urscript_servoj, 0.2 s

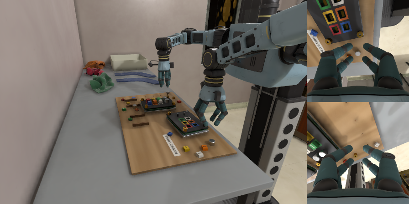R joints 90 82 -95 126 -89 87 -16, 362 -307 94, -6 3 -100, -50 -87 0, 22, tips 18 -19 131, 19 19 131, -19 19 131, -19 -19 131. L joints 118 40 -124 131 -84 68 -105, 342 130 84, 1 5 -100, -99 15 0, 23, tips 19 19 131, 19 -20 131, -19 -19 131, -19 19 131. Torso joints 651. Base. Camera 693 629 403, -25 -89 -39, -96 27 0
servoj([1.5773, 1.4335, -1.6616, 2.2056, -1.5598, 1.5240, -0.2809]) # right
rq_move(204) # right
set_thumb([0.018, -0.019, 0.131]) # right
set_index([0.019, 0.019, 0.131]) # right
set_middle([-0.019, 0.019, 0.131]) # right
set_ring([-0.019, -0.019, 0.131]) # right
servoj([2.0556, 0.6902, -2.1662, 2.2843, -1.4702, 1.1797, -1.8274]) # left
rq_move(203) # left
set_thumb([0.019, 0.019, 0.131]) # left
set_index([0.019, -0.020, 0.131]) # left
set_middle([-0.019, -0.019, 0.131]) # left
set_ring([-0.019, 0.019, 0.131]) # left
set_torso([0.651])
set_base([0.000, 0.000, 0.0000])

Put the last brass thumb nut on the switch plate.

servoj([1.5601, 1.4019, -1.6611, 2.2417, -1.4660, 1.5929, -0.4933]) # right
rq_move(205) # right
set_thumb([0.018, -0.020, 0.131]) # right
servoj([2.1127, 0.9433, -2.2116, 2.2786, -1.4609, 1.2439, -2.0731]) # left
rq_move(204) # left
set_index([0.019, -0.019, 0.131]) # left
set_base([0.000, 0.000, 0.0001])
